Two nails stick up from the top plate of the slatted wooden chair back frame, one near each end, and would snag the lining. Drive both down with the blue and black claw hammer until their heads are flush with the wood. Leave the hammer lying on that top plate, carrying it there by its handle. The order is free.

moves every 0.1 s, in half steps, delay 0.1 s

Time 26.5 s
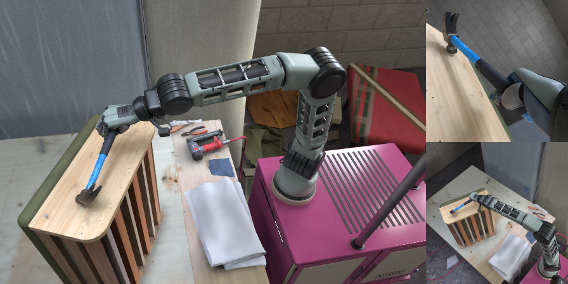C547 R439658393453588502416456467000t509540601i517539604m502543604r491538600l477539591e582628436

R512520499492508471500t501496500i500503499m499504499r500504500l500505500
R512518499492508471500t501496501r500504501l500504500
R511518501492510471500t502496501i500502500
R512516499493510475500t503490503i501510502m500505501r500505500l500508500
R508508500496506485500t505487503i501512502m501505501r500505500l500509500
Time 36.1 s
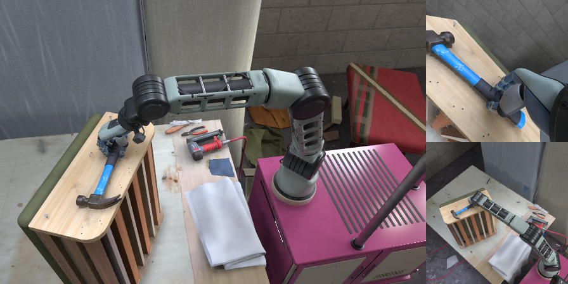C547 R442667389498600498400498504018t514524604i517554605m504555605r490557602l477554591e569635421

hold
hold
R500502500
R500498500r500495499l501497500
R502494499t502527486i499481492m500492497r500496499l501497499
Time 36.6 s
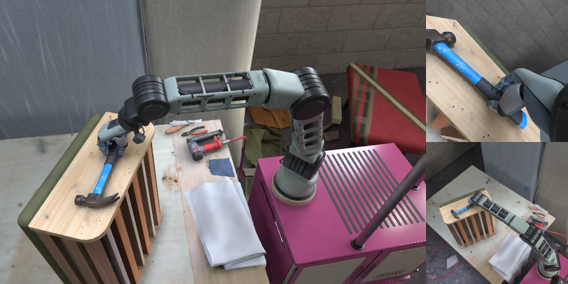C547 R442668389498600499400498504005t514532601i517549604m504550603r490554602l476556592e569635421

R502488501500500500500t502512495i499481491m500495499l500498500
R502488501t502513494i498480490r500498500l500498500
R502490501t502515493i497481491m500496499r500498500l500499500
R502492501t503517491i498480491m500495499l500498500
Ri498480490r500498500
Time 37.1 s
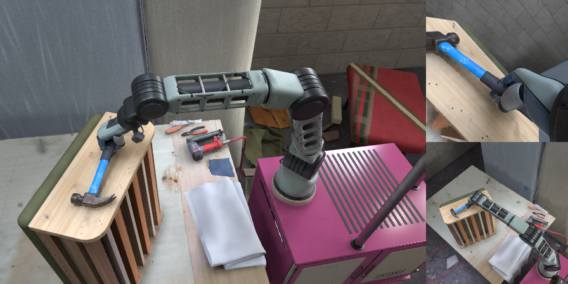C547 R442666389498600499400498504000t513542599i518545603m503543602r490550601l477551591e568635421

Rt504518490i498479489
Rm501495498r500498500l500498500
R502494499501500502500t504516491i499482491m501496498
R502488499507498510500t503509496i499486494m501498499
R500482500514494519500t502504499i499489496m500499500
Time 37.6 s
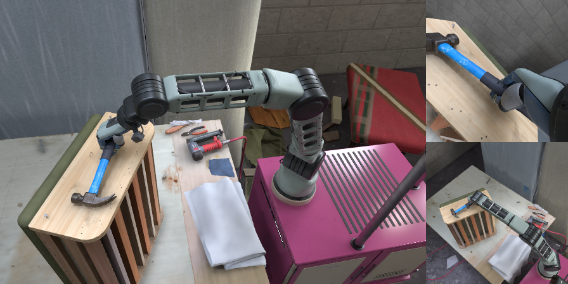C547 R442666389497600500400497504000t513541599i517545604m504542603r490547601l477549592e568635421

R499480498517494524500t501501501i499490496m500501500r500501501
R499480498518494526500t501500501
R499480498515492525500t501500501i500490496m500501500
R498482499515490525500t501499501i500491497m500501501
R499482498516490527500i500492497
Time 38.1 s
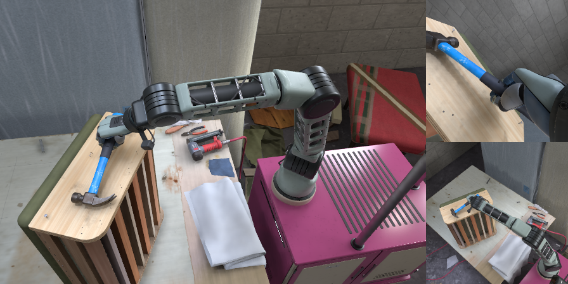C547 R440661389474596514403475495000t513538602i518544605m504543603r490548602l477548591e575634420

R499484498513492525500i499494498
R498484499513490525500
R498486499513488525500
R499486498512488526500t501501500
R499488498510488526500
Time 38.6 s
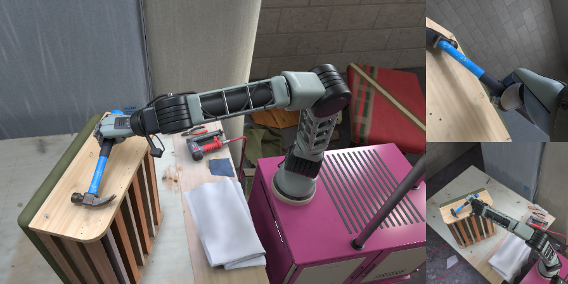C547 R438657388450584522413454481000t513536602i518544605m504544604r490548602l477548591e582632421

R498490499510488526500
R498492501507490525500
R502494499504492515500
hold
hold
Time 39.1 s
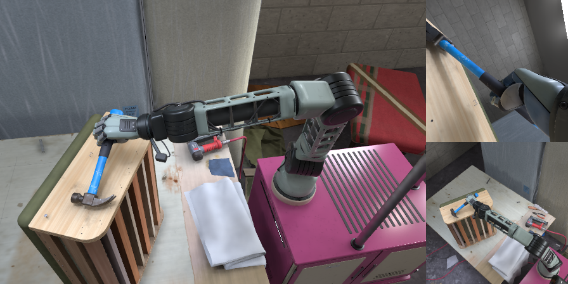C547 R437655388433571521426440470000t513536603i517543605m504544604r490548602l477548591e589633414

hold
Rt502510496i499490495m500498499r500499500
Rt504522488i499483491m500494497r500497499l500499500
Rt506528483i499479488m500492496r500496498
R502496501i499479488
R502488501498502501500t506524486i499478488l500499500
R502478501496502499500i498478487r500499500
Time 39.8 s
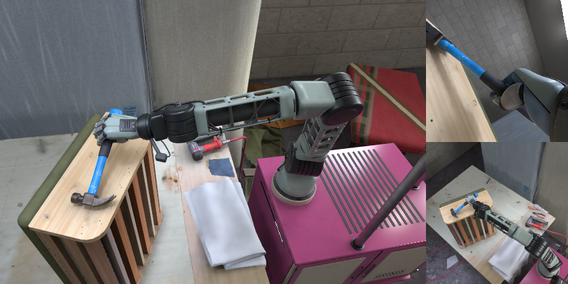C547 R437655388433571521426440470000t512541600i517543604m503542603r490544600l477547591e589633414

R502472499495502497500i498477487l500499500
R504466499493502496500t507523486m501493496l500499500
R503466497488502495500
R503464497486504494500r500499500l500498500
R504466493483506490500t509524486
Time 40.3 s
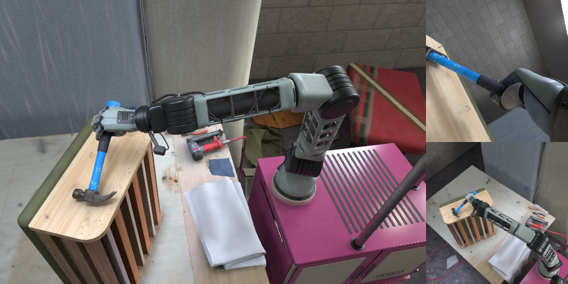C547 R437649387436574518424440476000t511541601i518540604m502541603r490543600l477547592e586632419

R504464491478508490500t509524485m502493497
R504462491474510489500t509525485r500499500l500498499
R502464487471510487500l500498499
R504466484469510486500
R504470484467512485500t510525484i498480488r500499500l499499500
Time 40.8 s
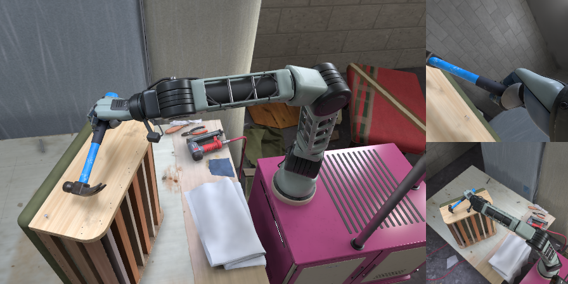C547 R437640384445583508416446494000t511541601i517539604m502540603r490542600l477545591e581632422

R506472484467512486500
R506476484467510486500i498479488
R506480484469510486500r500499500l500499500
R504480484469512486500
R503482480469510486500i498477486
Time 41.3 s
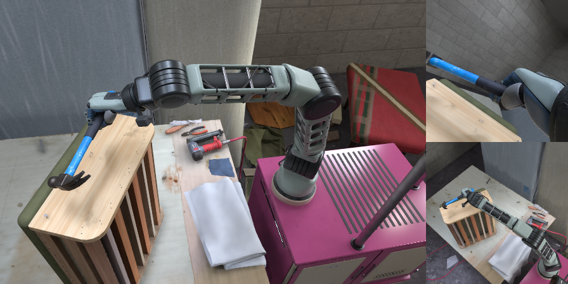C547 R438635379459590486410462519000t511541601i518541605m502540603r490541600l476544591e574635419

R503484482467510486500r500499500l500499500
R505486482467512486500t510525485
R505488482469512486500l500498500
R503490482469510486500t511525485r501499500
R505490482469510486500
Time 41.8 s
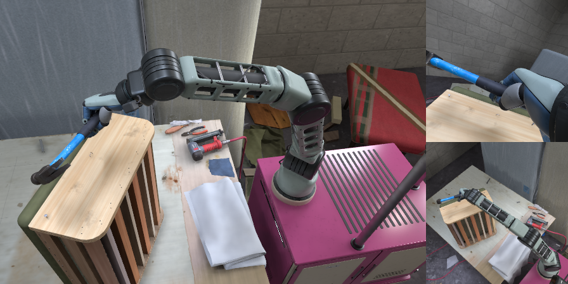C547 R438632373468589467409480536000t511540601i517540605m502540603r490540600l476543591e568637417

R505492480469510486500t511526484l501498500
R505492480469510486500m502494496
R505492482469512486500
R504494478469512486500l501498499
R504496478470510488500
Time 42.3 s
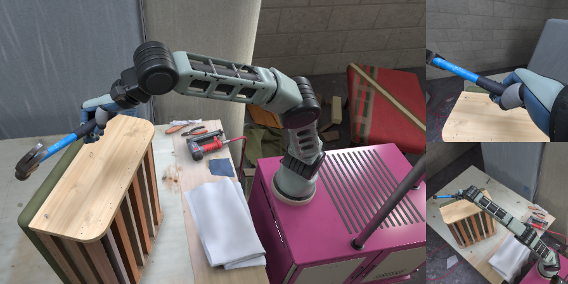C547 R439631367475581446412505548000t511540601i517541605m503540603r491539600l476541592e563639415

R505496480470510488500i498476485r500499500
R505496480470510488500
R504498478469510486500
R506498477469512486500
R507500479472510489500r500499500l499500500
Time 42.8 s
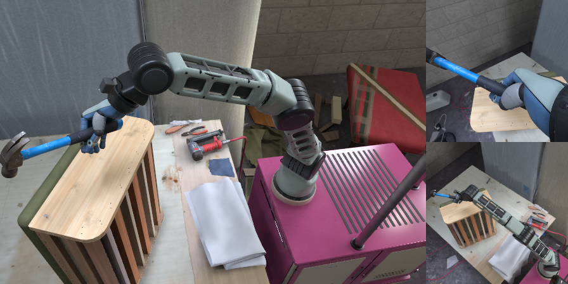C547 R440631360479566428420531552000t511540601i517540605m503540603r491538600l477540591e559641415

R505498488482506495500
hold
Rl501500500
hold
R502496501500500500500r500499500
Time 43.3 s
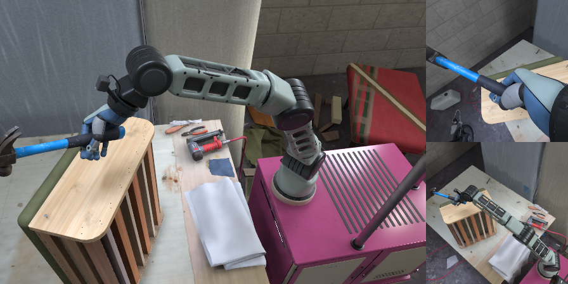C547 R441631356479558421425543551000t511541601i517540605m503540603r491537600l476540591e559641415

R502500501498504494500t512525485
R500504500497508488500
R500504500498508486500
R505522503503508480500r500499499
R518624513525506456500e479522471
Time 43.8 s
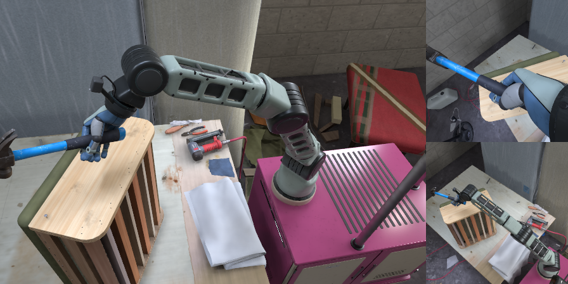C547 R440633356481560422433550555000t512541601i517541605m503540603r491536600l477540591e554644413

R529708521542502436500
R522644512529500456500
R507504504503500497500i498476485
R487372491476500538500m502493496
R474306482461500559500i498476485
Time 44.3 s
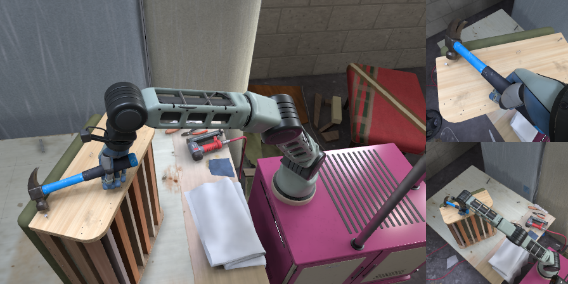C547 R445660360500576435451557566000t512541601i517539604m503540603r491535599l477540591e552647408

R485352490471500546500
R495448497
hold
hold
R501490498510494507500
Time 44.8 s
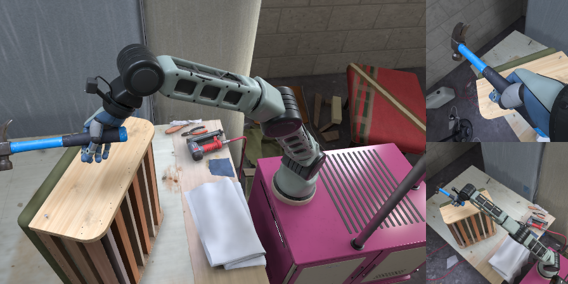C547 R440633356481560422436552556000t513541602i518539604m506541604r491535599l477540591e552645413

R502486491522488512500
R501488489525486514500
R502488491524486512500
R500484492526486511500
R500496492527488509500
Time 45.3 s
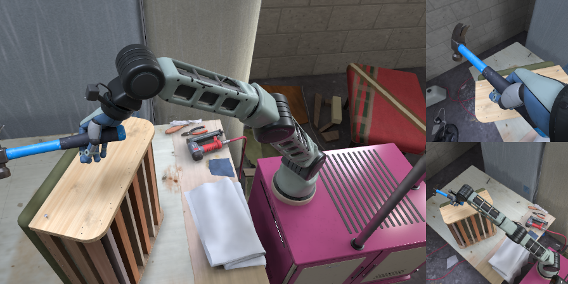C547 R440632355484571432427538557000t512541602i518539604m506541604r491535599l477540591e546650410

R506546498524492491500
R512596505525498472500
R515622510526500466500t511525484
R515624510526500466500
R515604510522500469500
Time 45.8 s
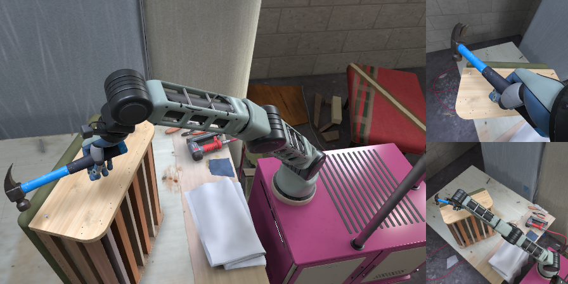C547 R442650355500587451428534561000t512541602i518539604m506541604r491535599l477540591e543655405

R505544505509500487500
R500470500494500510500
R495408495482500526500
R490376493477500536500
R488366495474500541500
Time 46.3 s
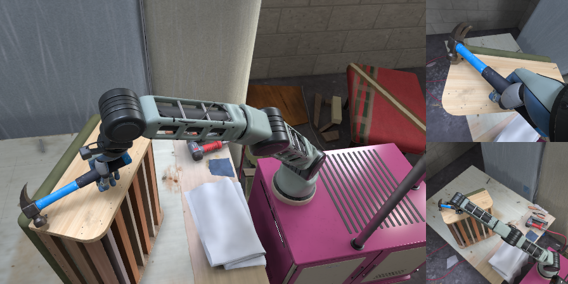C547 R443655356505589454430536562000t512541602i518539604m506541604r491535599l477540591e543655404

R490376493474500539500
R495416495482500526500i498476484
R498466499493500510500
hold
R500494500t511526483
